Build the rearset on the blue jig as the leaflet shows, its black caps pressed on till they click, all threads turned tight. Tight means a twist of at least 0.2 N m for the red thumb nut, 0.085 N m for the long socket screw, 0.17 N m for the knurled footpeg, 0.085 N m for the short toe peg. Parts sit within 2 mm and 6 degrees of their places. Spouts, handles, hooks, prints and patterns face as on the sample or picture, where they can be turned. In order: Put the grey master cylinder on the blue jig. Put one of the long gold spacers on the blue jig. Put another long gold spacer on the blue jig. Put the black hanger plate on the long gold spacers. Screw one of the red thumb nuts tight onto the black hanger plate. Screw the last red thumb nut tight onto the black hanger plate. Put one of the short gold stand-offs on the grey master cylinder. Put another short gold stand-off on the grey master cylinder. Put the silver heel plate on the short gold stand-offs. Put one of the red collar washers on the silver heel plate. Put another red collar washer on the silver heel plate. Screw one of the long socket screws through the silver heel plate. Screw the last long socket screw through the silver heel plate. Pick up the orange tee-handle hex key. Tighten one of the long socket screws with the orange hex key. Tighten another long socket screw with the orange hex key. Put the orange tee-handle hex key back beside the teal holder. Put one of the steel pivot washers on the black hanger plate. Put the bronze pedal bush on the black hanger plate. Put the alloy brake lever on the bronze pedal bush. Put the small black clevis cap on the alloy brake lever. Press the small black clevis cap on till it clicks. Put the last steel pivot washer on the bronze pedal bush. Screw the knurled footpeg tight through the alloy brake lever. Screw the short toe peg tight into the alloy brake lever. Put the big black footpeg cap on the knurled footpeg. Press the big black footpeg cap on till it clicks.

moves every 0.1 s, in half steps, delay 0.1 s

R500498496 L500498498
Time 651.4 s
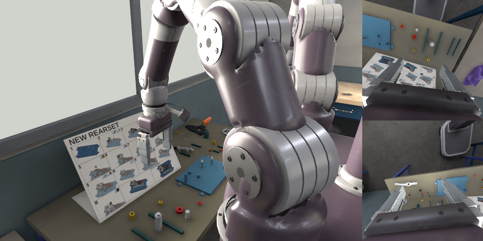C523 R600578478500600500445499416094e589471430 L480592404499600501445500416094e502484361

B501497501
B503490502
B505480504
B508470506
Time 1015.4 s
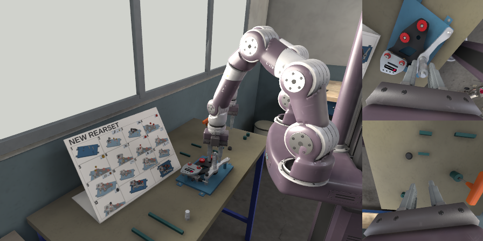C523 R564633538500600499406500533033e587515513 L534631457500600500598500480021e557515428

hold
L501498497500524500500
L501498497500570500500
L501498497502602499500
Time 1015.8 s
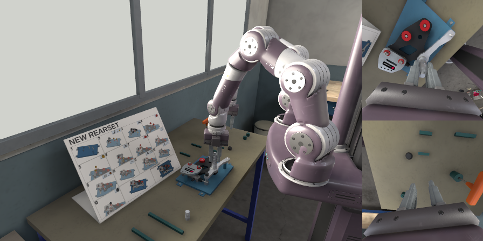C523 R564633538500600499406500533033e587515513 L534631457500600500598500479021e557515428

L501498497502610499500
L501498497502610499500
L501498497502612499500
L501498497502612499500
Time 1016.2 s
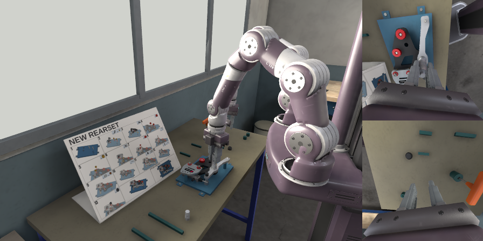C523 R564633539500600499406500533033e587515513 L534632457499600500553501415021e557515428

L501498497500612500500
L501498497500612500500
L501498497500612500500
L501498497500612500500
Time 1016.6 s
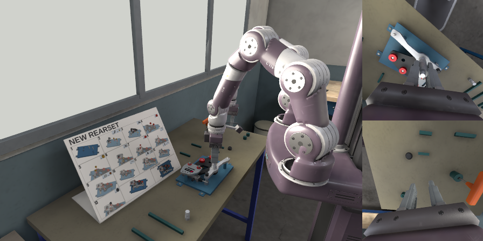C523 R564633538500600499406500533033e587515513 L534632457499600500473500404021e557515428

L501498497500612500500
L501498497500614500500
L500498496500612500500
L500498496500612500500
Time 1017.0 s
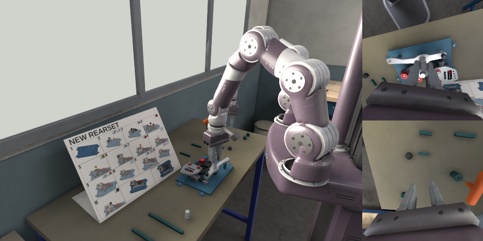C523 R564633538500600499406500533033e587515513 L534632458499600501410499457021e557515428

L500498496500612500500
L500498496500612500500
L500498496500612500500
L500498496500612500500
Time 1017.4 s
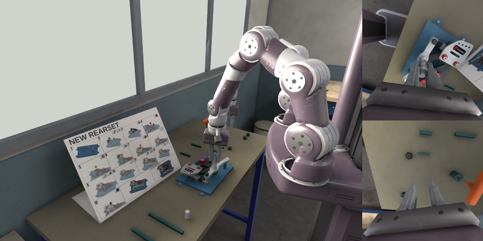C523 R564633539500600499406500533033e587515513 L534632458499600501408499538021e557515428

L500498496500612500500
L500498496500612500500
L498498496500614500500
L501498497500590500500
